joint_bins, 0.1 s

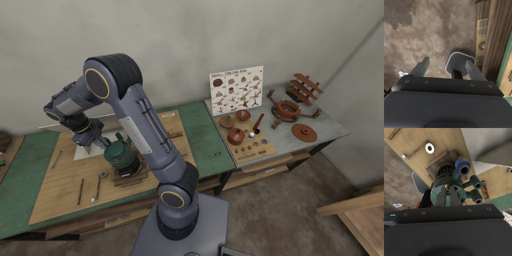R joints 2 29 -8 89 -19 70 -3, 458 -309 239, -17 0 -99, 6 -100 -1, 9. L joints -34 32 -77 86 16 73 -26, 436 400 324, 0 -1 -100, 26 -96 1, 92. Torso joints 565. Base. Head -76 52. Camera -9 -74 792, 14 -60 -78, -97 -24 0

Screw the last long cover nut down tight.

122 128 120 128 132 127 165 0 128 128 128 128 128 128 128 214 128 128 128 128 128 128
